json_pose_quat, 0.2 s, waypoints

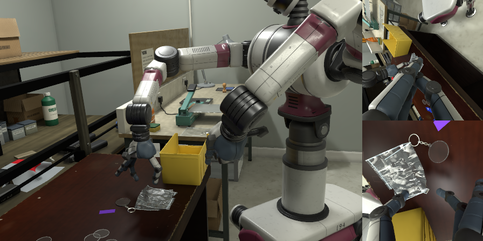R 614 -178 783, -1 0 -100, 56 -83 0, 58, tips 0 -39 145, 23 102 129, 0 37 147, -23 103 129. L 541 169 951, -17 -64 -75, 20 72 -67, 0, tips 0 -25 136, 23 -9 156, 0 -33 156, -23 -9 156. Camera 989 828 1292, -45 -85 -28, -88 48 -6
{"right": {"position": [0.614, -0.178, 0.783], "rotation": [0.000, -0.956, -0.294, 0.003], "gripper": 0.058, "thumb": [0.000, -0.039, 0.145], "index": [0.023, 0.102, 0.129], "middle": [0.000, 0.037, 0.147], "ring": [-0.023, 0.103, 0.129]}, "left": {"position": [0.541, 0.169, 0.951], "rotation": [0.045, -0.123, -0.926, 0.354], "gripper": 0.000, "thumb": [0.000, -0.025, 0.136], "index": [0.023, -0.009, 0.156], "middle": [0.000, -0.033, 0.156], "ring": [-0.023, -0.009, 0.156]}}

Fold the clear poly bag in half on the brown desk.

{"right": {"position": [0.618, -0.178, 0.770], "rotation": [0.002, -0.957, -0.291, -0.001], "gripper": 0.059, "thumb": [0.000, -0.040, 0.145], "middle": [0.000, 0.037, 0.146]}, "left": {"thumb": [0.000, -0.032, 0.130], "middle": [0.000, -0.019, 0.154]}}
